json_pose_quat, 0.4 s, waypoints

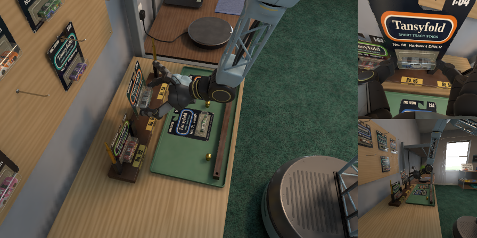R 889 -27 955, 88 -9 -47, -3 -99 13, 87, tips 0 -58 176, 30 126 155, 0 53 178, -30 126 156. Base. Camera 682 560 1700, 10 -56 -82, -99 -15 -2
{"arm": {"position": [0.889, -0.027, 0.955], "rotation": [0.064, 0.857, 0.018, 0.511], "gripper": 0.087, "thumb": [0.000, -0.058, 0.176], "index": [0.030, 0.126, 0.155], "middle": [0.000, 0.053, 0.178], "ring": [-0.030, 0.126, 0.156]}, "base": [0.000, 0.000, 0.000]}

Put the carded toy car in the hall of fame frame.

{"arm": {"position": [0.893, -0.030, 0.949], "rotation": [0.034, 0.850, -0.033, 0.525], "gripper": 0.072, "thumb": [0.000, -0.049, 0.175], "middle": [0.000, 0.041, 0.178]}}
